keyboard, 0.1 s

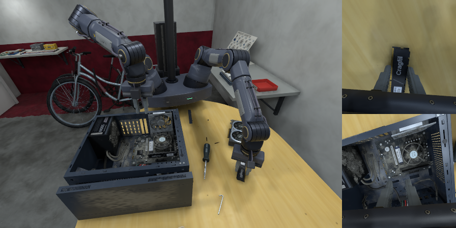R -134 362 544, 0 100 0, 99 0 -11, 24. L 281 616 428, 0 100 0, -90 0 44, 32. Base. Camera 633, -3 58 81, 100 5 0

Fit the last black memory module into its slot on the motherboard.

R> d6 r1 e1 l1 L> a3 r14 w2 x10
